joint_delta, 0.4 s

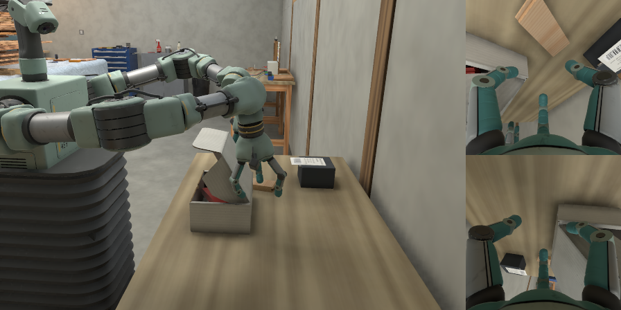R joints 99 23 -92 69 -114 98 45, 641 -121 131, 16 15 -98, -87 49 -7, 79, tips 0 -48 147, 33 32 146, -41 24 147. L joints 110 29 -112 85 -103 77 94, 624 149 124, 27 -10 -96, 46 89 4, 81, tips 0 48 147, 36 -35 146, -41 -24 147. Torso joints 264. Base. Camera 637 -989 503, -7 95 -31, 100 8 1

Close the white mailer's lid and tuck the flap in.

R565421450475518558297501t500500500i508492501m500500500 L588526484534534561463499t500500500i506511501m500500500 B500500500
